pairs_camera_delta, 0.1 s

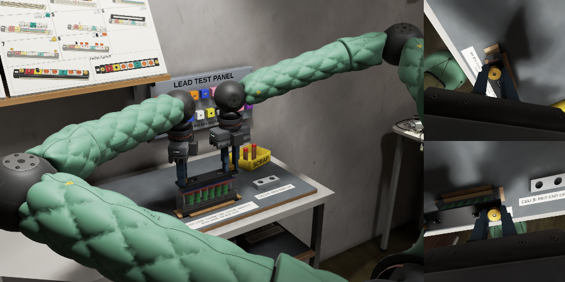R 53 72 1201, 2 92 38, 86 -21 47, 22. L -80 104 1133, 2 92 39, 9 -39 92, 22. Camera 656, -3 -92 -39

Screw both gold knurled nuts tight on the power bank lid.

R: position x=+1 y=-1 z=+0 rotation rx=+0.4 ry=+13.4 rz=+5.6 grip=-10 | L: position x=+0 y=+1 z=+0 grip=-10
